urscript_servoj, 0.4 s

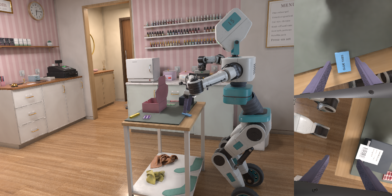R joints 103 45 -91 122 -78 93 -26, 365 -160 155, 0 0 -100, 98 22 0, 82. L joints 67 58 -74 132 69 -92 70, 378 217 48, 18 0 -98, -1 -100 0, 71. Torso joints 240. Base. Camera -194 1798 496, 49 -85 -20, -87 -49 -5
servoj([1.7961, 0.7880, -1.5807, 2.1215, -1.3561, 1.6164, -0.4561]) # right
rq_move(92) # right
servoj([1.1677, 1.0121, -1.2852, 2.2958, 1.2063, -1.6058, 1.2248]) # left
rq_move(113) # left
set_torso([0.240])
set_base([0.000, 0.000, 0.0000])

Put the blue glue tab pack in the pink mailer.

servoj([1.7956, 0.7866, -1.5813, 2.1197, -1.3563, 1.6166, -0.4564]) # right
servoj([1.1052, 1.0128, -1.3227, 2.2798, 1.1210, -1.5496, 1.2201]) # left
